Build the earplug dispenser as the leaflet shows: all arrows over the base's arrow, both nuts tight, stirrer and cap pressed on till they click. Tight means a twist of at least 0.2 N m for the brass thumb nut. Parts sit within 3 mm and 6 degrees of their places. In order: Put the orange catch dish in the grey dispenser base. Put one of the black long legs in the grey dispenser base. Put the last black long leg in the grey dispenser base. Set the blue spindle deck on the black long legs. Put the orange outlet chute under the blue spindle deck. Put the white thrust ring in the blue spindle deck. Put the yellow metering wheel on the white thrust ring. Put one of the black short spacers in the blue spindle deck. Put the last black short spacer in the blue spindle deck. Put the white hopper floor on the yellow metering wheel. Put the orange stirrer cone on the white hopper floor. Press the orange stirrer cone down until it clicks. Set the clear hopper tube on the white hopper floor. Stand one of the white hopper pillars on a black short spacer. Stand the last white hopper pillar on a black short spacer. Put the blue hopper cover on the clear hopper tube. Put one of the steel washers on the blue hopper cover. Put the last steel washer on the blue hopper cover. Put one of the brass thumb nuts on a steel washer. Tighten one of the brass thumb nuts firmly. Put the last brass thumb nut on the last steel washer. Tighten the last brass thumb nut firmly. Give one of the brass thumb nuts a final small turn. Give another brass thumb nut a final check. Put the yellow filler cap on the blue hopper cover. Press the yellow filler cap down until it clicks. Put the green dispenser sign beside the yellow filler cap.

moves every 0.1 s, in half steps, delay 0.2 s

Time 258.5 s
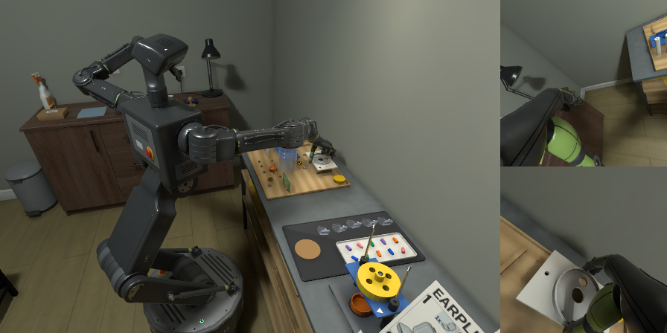C534 R583692552501600499597499523092t515494624i524601625m506601625r490542556l478541551e534622476 L394613618500600500427500432096t515512623i521394624m504394625r487393622l472396602e321595560

R500444435e530454429
R500450413 Le500500500
R500454402
R499460394e517474393
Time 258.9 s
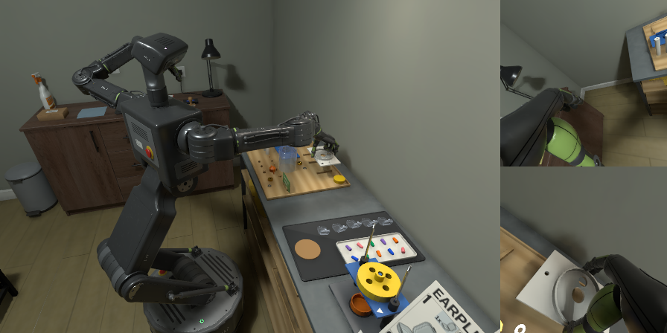C534 R584680540502600499597498523092t515494624i524601625m506601625r490542556l478541551e540613461 L394612618500600500427500432096t515512623i521394624m504394625r487393622l472396602e321594560

R499456396e508466399
R499462394
R499462394
R501458394
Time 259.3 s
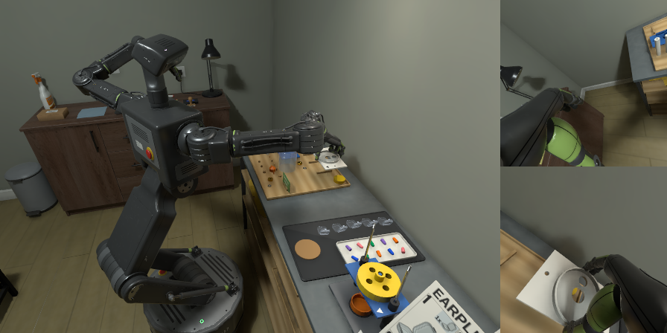C534 R583672518502600499597498523091t515494624i524601625m506601625r490542556l478541551e542607438 L394613617500600500427500432096t515512623i521394624m504394625r487393622l472396602e321595560

R500460392
R501462394498500500500
R499462396
R499460396
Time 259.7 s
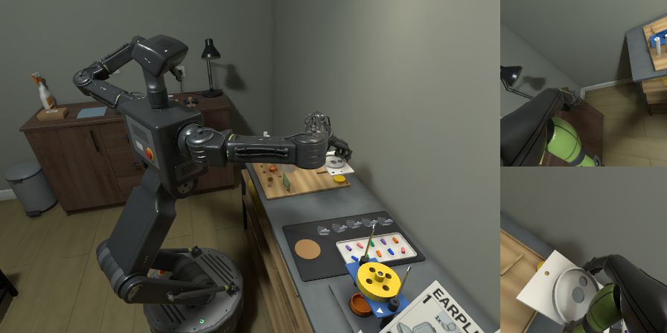C534 R583663493502600499597498523091t515494624i524601625m506601625r490542556l478541551e538607416 L394612617500600500427500432096t515512623i521394624m504394625r487393622l472396602e321595560

R499460396e455506413
R499462396
R499460396
R499462396498500500500
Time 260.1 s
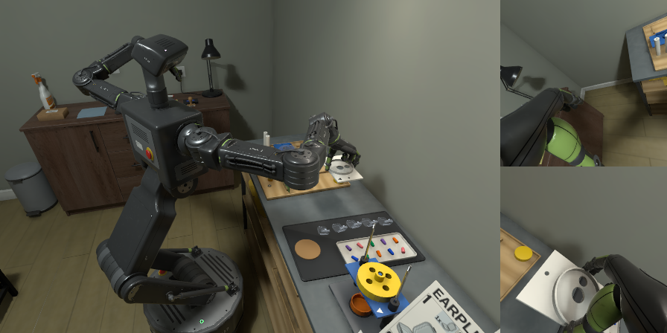C534 R583656473502600499597498523091t515494624i524601625m506601625r490542556l478541551e528608397 L394612617500600500427500432096t515512623i521394624m504394625r487393622l472396602e321594560

R499460398
R499462398
R499462398
R499460398
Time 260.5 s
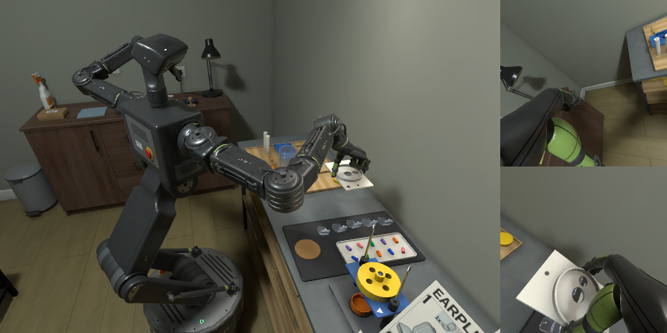C534 R583646448502600498597499523091t515494624i524601625m506601625r490542556l478541551e516614383 L393612617500600500427500432096t515512623i521394624m504394625r487393622l472396602e321594560

R500462400e456532470
R499462398
R499462398
R500462400498500500500
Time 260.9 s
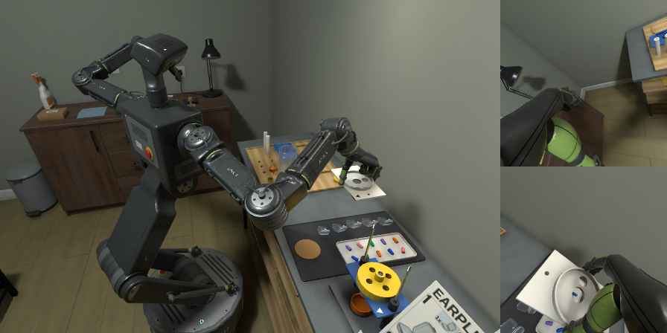C534 R582639429502600499597498523091t515494624i524601625m506601625r490542556l478541551e506620376 L393612617500600500427500432096t515512623i521394624m504394625r487393622l472396602e321594560

R500460400
R500460400
R502462400e493508497
R502462400e498508500
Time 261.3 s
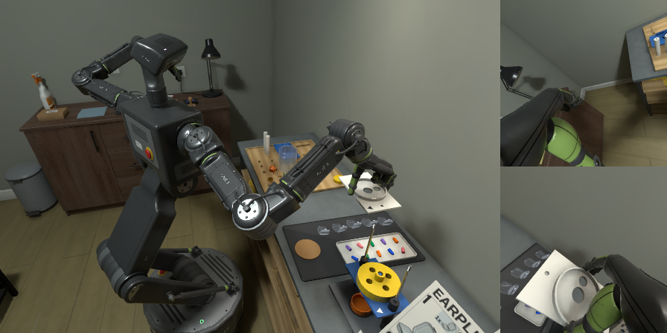C534 R582630404502600498597499523091t515494624i524601625m506601625r490542556l478541551e500623373 L393612617500600500427500432096t515512623i521394624m504394625r487393622l472396602e321594560

R500462400
R500466400498500498500
R500476402
R502502414
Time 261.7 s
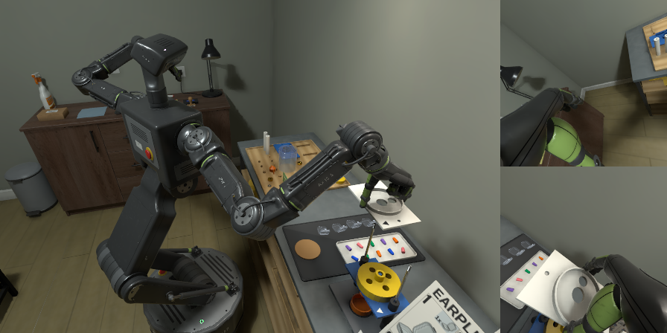C534 R582623381503600498597498523091t515494624i524601625m506601625r490542556l478541551e500623373 L393612617500600500427500432096t515512623i521394624m504394625r487393622l472396602e321594560

R501528431t501521502i498486502r500501499
R502546455498500500500
R503550481e483522495
R501542496
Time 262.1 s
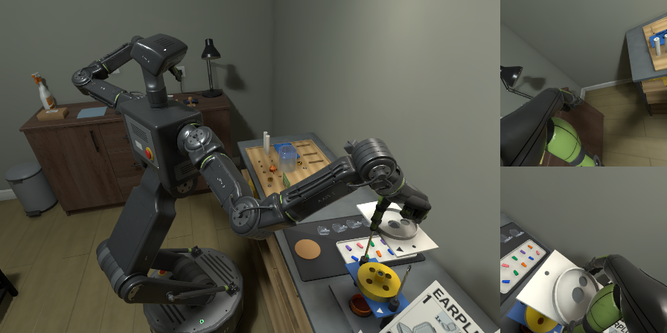C534 R582628368502600498597498524091t515494624i524601625m506601625r490543556l478541551e499623372 L393612617500600500427500432096t515512623i521394624m504394625r487393622l472396602e321594560

R503528504
R501512504
R501502504
hold
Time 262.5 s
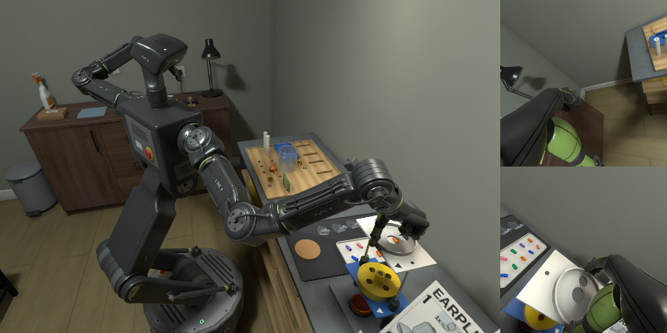C534 R582635367502600497597498524091t515494624i524601625m506601625r490543556l478541551e496627372 L394612617500600500427500432096t515512623i521394624m504394625r487393622l472396602e321594560

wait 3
R501496504
R501496506
R501496506
hold
hold
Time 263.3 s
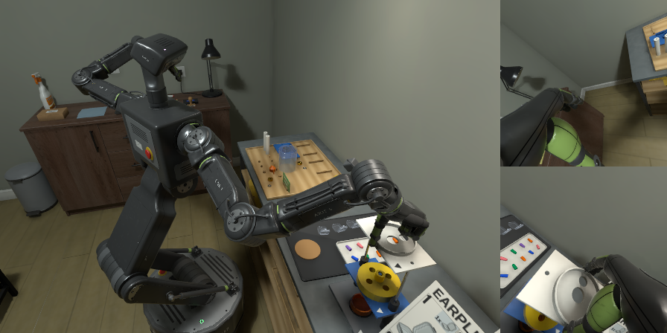C534 R582635368502600497597498524091t515494624i524601625m506601625r490543556l478541551e496627372 L393612617500600500427500432096t515512623i521394624m504394625r487393622l472396602e321594560

R501502504498498500500
R501508504
hold
hold
hold
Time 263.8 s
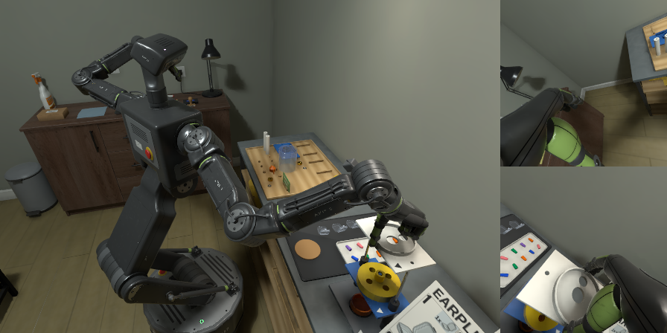C534 R583637368502600497597499524091t515494624i524601625m506601625r490543556l478541551e496627372 L393612617500600500427500432096t515512623i521394624m504394625r487393622l472396602e321594560

hold
R501500504498500498500t500521502i499486502
R501502504
R500504502
R500506502
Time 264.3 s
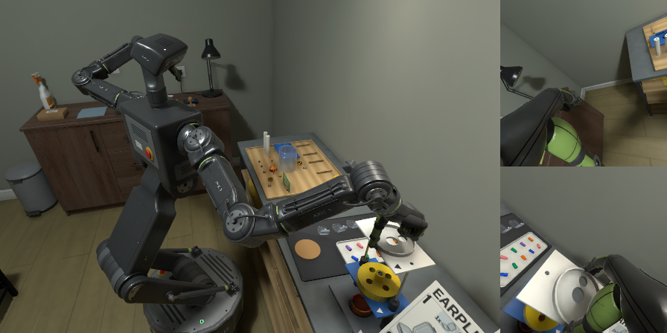C534 R583637368503600496597498524091t515494624i524600625m506601625r490543556l478541551e495627371 L393612617500600500427500432096t515512623i521394624m504394625r487393622l472396602e321594560

R500508502
R500506502
hold
hold
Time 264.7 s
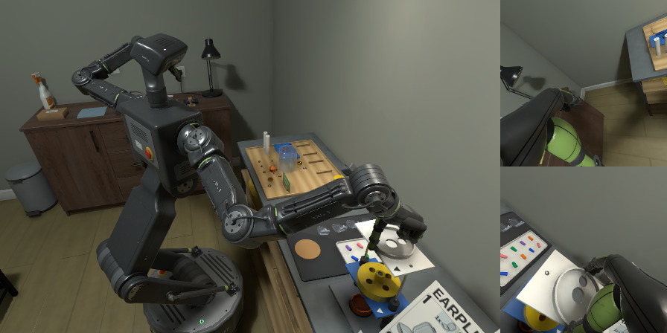C534 R583639368503600496597498524091t515494624i524600625m506601625r490543556l478541551e494628371 L393612617500600500427500432096t515512623i521394624m504394625r487393622l472396602e321594560

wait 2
R501498504
R501500504
R501504504
R500506502
R500506502500502500500
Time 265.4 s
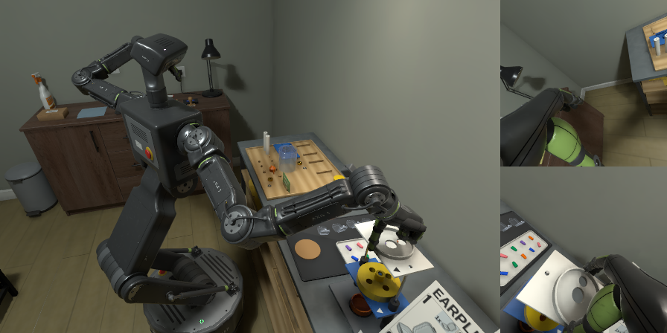C534 R583640368503600496597498524091t515494624i524600625m506600625r490543556l478541551e494628371 L393612617500600500427500432096t515512623i521394624m504394625r487393622l472396602e321594560

R501506504
R501506504
hold
R500500502
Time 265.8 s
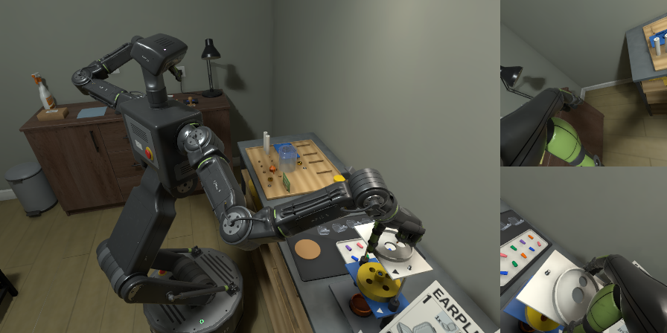C534 R583642368503600496597498524091t515494624i524600625m506600625r490543556l478541551e493629371 L393612617500600500427500432096t515512623i521394624m504394625r487393622l472396602e321594560

hold
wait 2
R500506502500498502500
R501518504502498502500
R501532504504500501500
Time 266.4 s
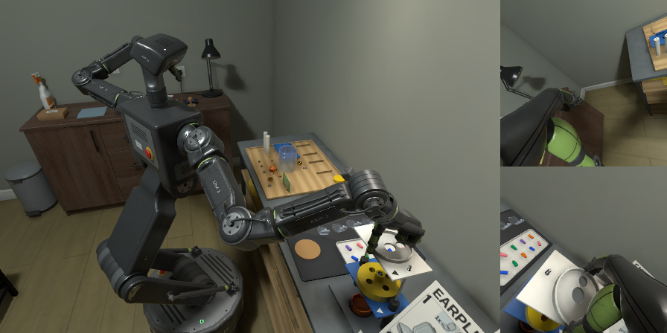C534 R582643368502600496597499524091t515494624i524600625m506600625r490543556l478541551e493629371 L393612617500600500427500432096t515512623i521394624m504394625r487393622l472396602e321594560

R500542502506500501500
R500556500e486524501
R500566500e484528501
R500568502e482528501
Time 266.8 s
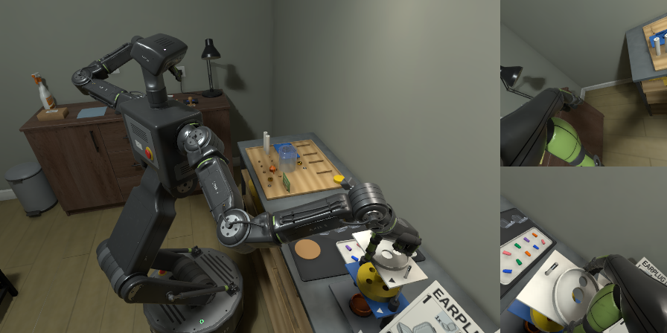C534 R583654368502600500597498524091t515494624i524600625m506600625r490543556l478541551e491633371 L393612617500600500427500432096t515512623i521394624m504394625r487393622l472396602e321594560

R501564504e484526503
R500556502
R500544502
R498530502
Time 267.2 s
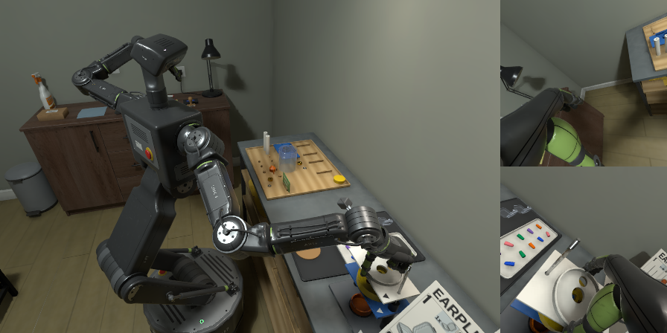C534 R583667368502600500597499525091t515494624i524600625m506600626r490543556l478541551e488638371 L393612617500600500427500432096t515512623i521394624m504394625r487393622l472396602e321594560

R500518502500502500500
R500508502
R500502502
hold
